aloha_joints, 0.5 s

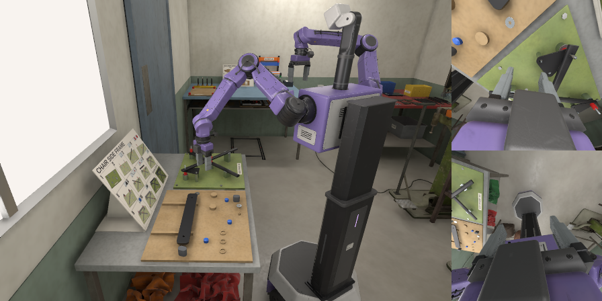R joints 151 24 72 99 2 -114 105, 357 -38 464, 0 0 -100, 0 -100 0, 94. L joints 127 7 -54 115 76 -50 19, 303 546 109, 1 0 -100, 97 23 1, 55. Torso joints 778. Base. Camera -743 992 702, 80 -43 -41, -47 -88 1
[2.222, 0.127, -0.948, 2.008, 1.318, -0.877, 0.324, 0.59, 2.628, 0.420, 1.256, 1.733, 0.040, -1.989, 1.834, 1.00, 0.778, 0.000, 0.000, 0.000]

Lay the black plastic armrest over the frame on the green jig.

[2.173, 0.446, -1.115, 1.897, 1.372, -0.905, 0.457, 0.59, 2.630, 0.418, 1.256, 1.730, 0.044, -1.992, 1.835, 1.00, 0.777, 0.000, 0.000, -0.001]
